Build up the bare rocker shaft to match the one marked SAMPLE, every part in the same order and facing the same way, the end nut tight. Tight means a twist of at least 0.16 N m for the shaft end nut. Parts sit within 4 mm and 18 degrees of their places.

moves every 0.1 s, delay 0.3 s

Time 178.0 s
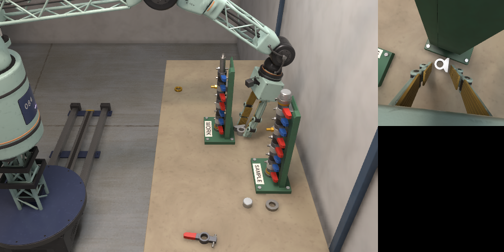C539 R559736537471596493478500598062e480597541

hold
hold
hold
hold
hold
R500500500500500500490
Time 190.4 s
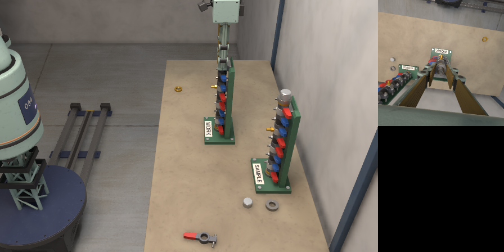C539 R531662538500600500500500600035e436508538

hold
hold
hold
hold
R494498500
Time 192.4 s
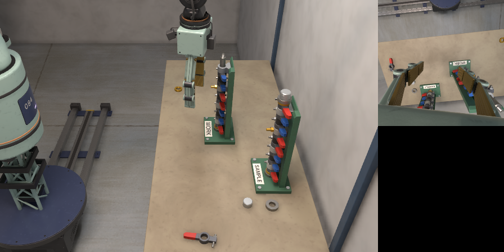C539 R507673500500600501529499596116e427501517

R503533438498537499500
R503532438498536499500
R503533438498536499500
R504533439497536499500
R503534439497536499500
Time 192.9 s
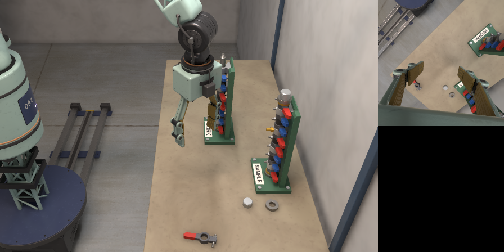C539 R508689467499600502581500558116e435515496

R503534441498534499500
R503534444498530499500
R504534448497524499500
R504533453497516499500
R503531458497509499500
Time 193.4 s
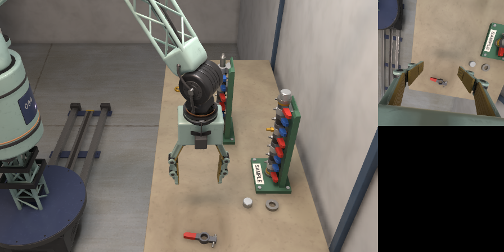C539 R510707436499600502600501499116e440533475

R502528467497505498500
R502525476498503498500
R502519485
R502514491498501499500
R500508497
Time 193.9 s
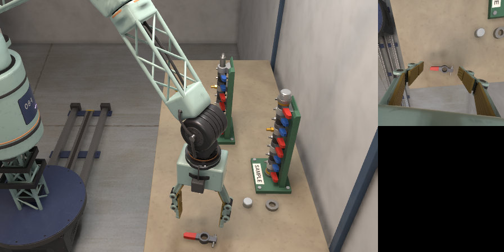C539 R511723415499600502597501476116e443552459

R500505499498500499500
R500502500
hold
hold
R501504500
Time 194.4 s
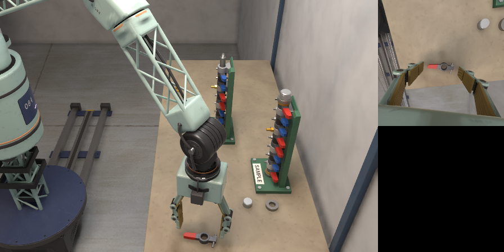C539 R511728412500600500597500475116e444558456

R501510499
R500516499
R499518500
R500515500
R501511500
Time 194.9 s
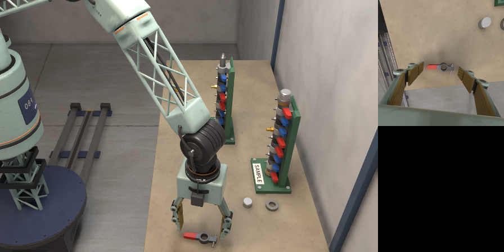C539 R512731411500600500597500475116e445559456

R500505500
R500504500
hold
hold
R500500500500500500475
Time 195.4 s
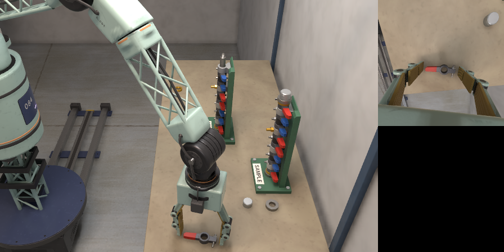C539 R511737411500600500597500475116e446564455

hold
hold
hold
hold
hold
hold
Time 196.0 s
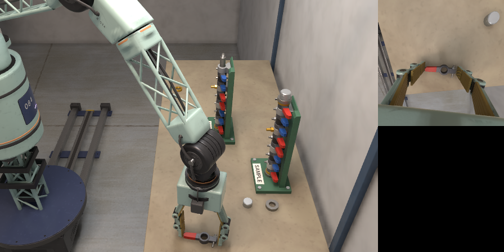C539 R511738411500600500597500475101e446564454

hold
R500493500
R500486502500499500500
R501474508500498500500
R503465517500496500500
R505457529500490501500
R507452539500484501500
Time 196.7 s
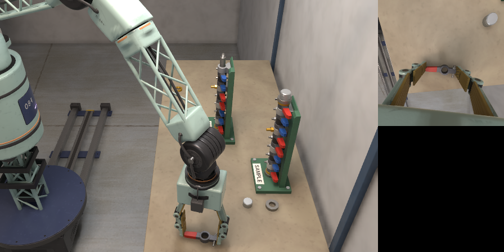C539 R511735412500600500597500476099e446562455

R509451545501477502500
R509450548501471502500
R509451549501468502500
R509450550501467502500
R509450549502467501500
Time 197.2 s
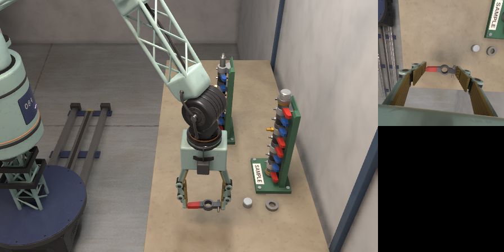C539 R514713427502600498600498498099e443542468

R510451550502467502500
R509451550502467502500
R510453551501466501500
R509454552501466501500
R509454553501467501500
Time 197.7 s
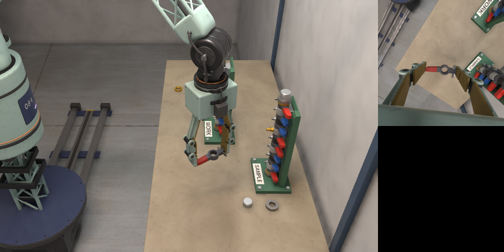C539 R518688453501600499584500555099e438523488

R511455554501469501500
R511457555502473501500
R511460557502479501500
R510463559502485501500
R510468561501488501500
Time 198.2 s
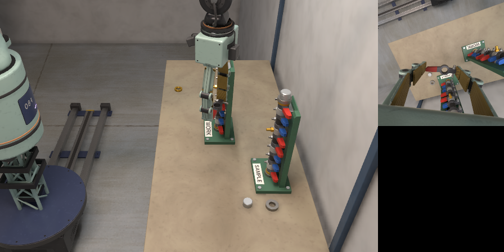C539 R523664480501600498538501592099e431508507

R511474562501490501500
R511482558501492501500
R509490553502493500500
R507498543502494500500
R506502534502495500500
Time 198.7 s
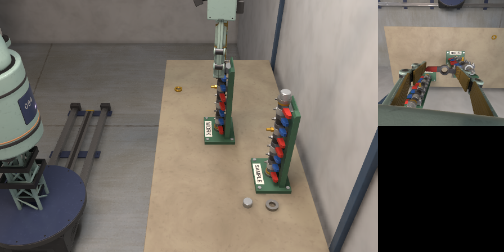C539 R528646511500600498511501599099e427501525

R504504524
R502504516501498500500
R501503509
R501502505501499499500
hold
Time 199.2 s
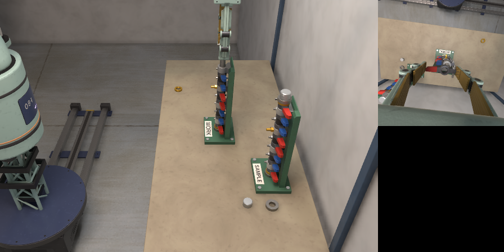C539 R531644532499600499502501600099e429501535

hold
hold
R500505500
R500510500
R500514500
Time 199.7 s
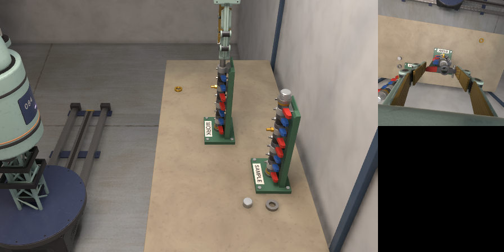C539 R531645535500600500500500600099e429501536

R500514500
R500514500
R500513500
R499514500
R500516500
